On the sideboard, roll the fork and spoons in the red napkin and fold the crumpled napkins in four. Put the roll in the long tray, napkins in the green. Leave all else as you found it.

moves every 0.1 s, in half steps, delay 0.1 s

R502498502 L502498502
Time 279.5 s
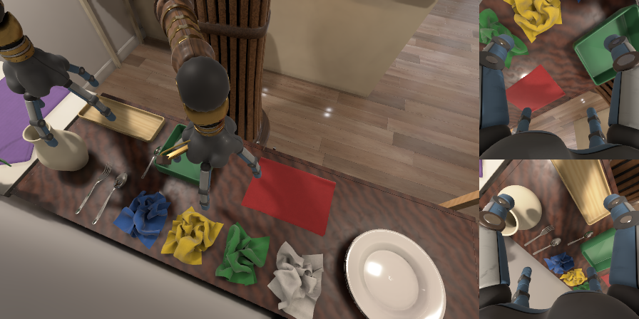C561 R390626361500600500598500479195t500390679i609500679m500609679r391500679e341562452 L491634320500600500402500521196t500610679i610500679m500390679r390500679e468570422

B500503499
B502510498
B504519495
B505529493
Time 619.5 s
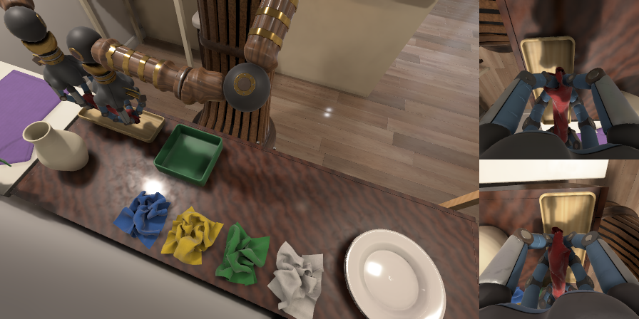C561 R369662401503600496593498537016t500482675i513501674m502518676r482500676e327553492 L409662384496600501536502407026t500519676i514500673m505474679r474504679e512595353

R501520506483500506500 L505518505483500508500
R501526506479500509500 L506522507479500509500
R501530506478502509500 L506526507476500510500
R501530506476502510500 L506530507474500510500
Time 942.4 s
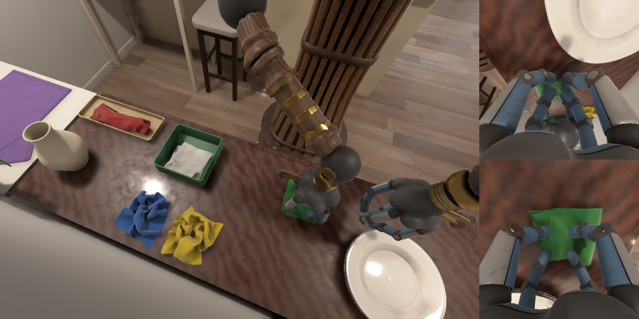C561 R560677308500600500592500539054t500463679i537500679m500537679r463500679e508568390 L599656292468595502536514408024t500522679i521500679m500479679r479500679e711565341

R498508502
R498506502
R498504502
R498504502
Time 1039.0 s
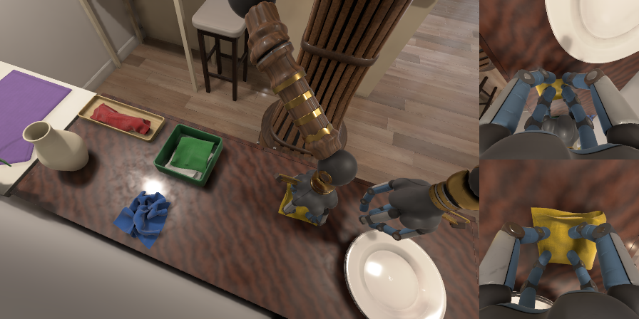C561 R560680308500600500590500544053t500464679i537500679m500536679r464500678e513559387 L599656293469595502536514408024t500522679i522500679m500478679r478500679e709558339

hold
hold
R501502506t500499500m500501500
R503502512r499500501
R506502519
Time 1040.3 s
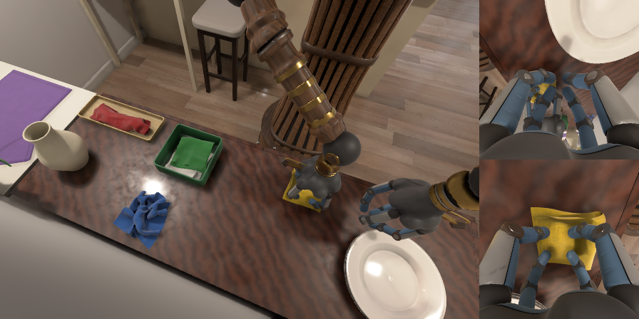C561 R565680319500600499591500542054t500463679i536500679m499536679r463499679e508554389 L599656292469595502535514408024t500522679i522500679m500478679r478500679e709558339

R513502538502502500500t500501501e496498499
R515502538i502501500
R515502538
R513504538500502500500m500499500r500501501
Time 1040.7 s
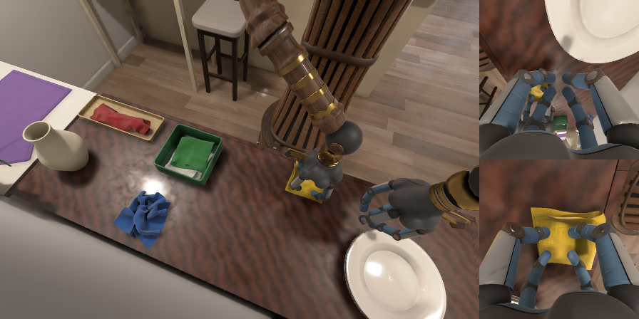C561 R568680328500600500591500541054t500464679i537500679m500538679r463500679e507552390 L599656292469595502535514408024t500522679i522500679m500478679r478500679e709558339

R510504537
R510502535t500499500e500498500
R508502529e500502500
R507504521i500499500e500506500
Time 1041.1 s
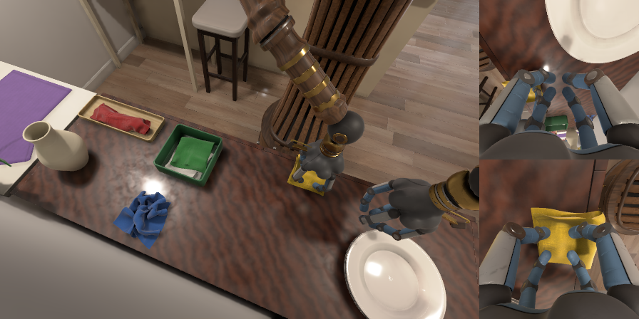C561 R570680335499600499592501540053t500464679i537500679m500537679r463500679e506549390 L599656292469595502535514408024t500522679i522500679m500478679r478500679e709558339

R503504514502502500500i499500500r500501500e500510500
R502504510e500512500
Rt500500499e500512500
hold
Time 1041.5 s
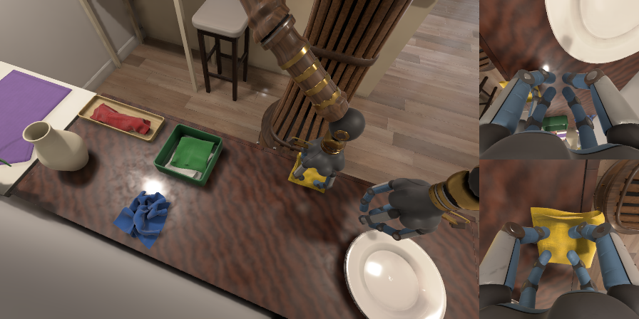C561 R571680336499600499592501539054t500463679i537500679m500536679r464500679e506549391 L599656293469595502535514408024t500522679i522500679m500478679r478500679e709558339

hold
R499498504r499502500
R499490504
R499482504e500494500
R501476504t500499500i501500500m500501500r499499500e502486500
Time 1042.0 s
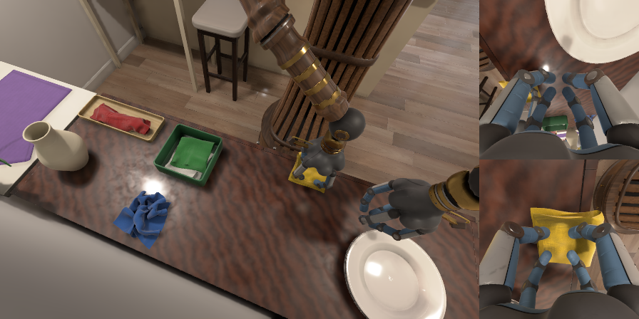C561 R571680337500600500592501539053t500463678i536500679m500536679r463501679e505549391 L599656292469595502536514408024t500522679i522500679m500478679r478500679e709558339

R505474511494500501500
R507478521487500505500t500497501i503500500m500503500r497499500
R511482530477500509500e500478502
R515486540474500512500t500497500i503500500m500503500r497499500e497494503
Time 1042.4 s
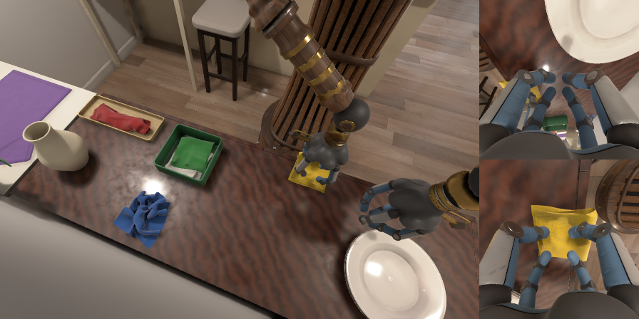C561 R572675338499600496592503539055t500462678i537500679m500537679r462501679e505542391 L599657292469595502535514408024t500522679i522500679m500478679r478500679e709558339

R518490543472500512500t500498500i503500500m500503500r497500500e505498497
R517490541470500511500t500498500r498500500e515496493
R517490541470498511500t500497500i504500500m500504500r497500500e520502489
R517494541470500513500i503500500m500503500e525514484
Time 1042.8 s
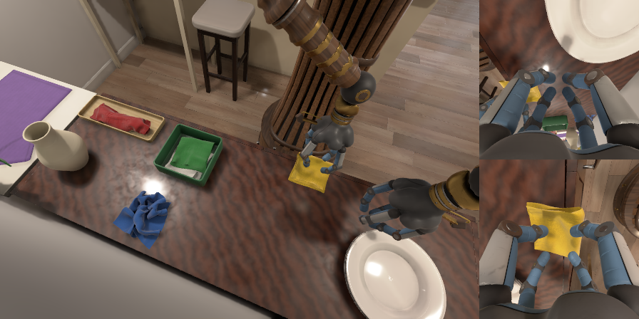C561 R576672346489596473591520536062t500459679i541500679m500541679r459500679e506540391 L599656292469595502535514408024t500522679i522500679m500478679r478500679e709558339

R515500538470500513500t500496500i504500500m500504500r496500500e531528481
R513508532472500512500t500498500e536540480
R510516528472500512500t500496500i505500500m500505500r495500500
R508522525470500513500t500498500i502500500m500503500r498500500e531574483 Le491506498
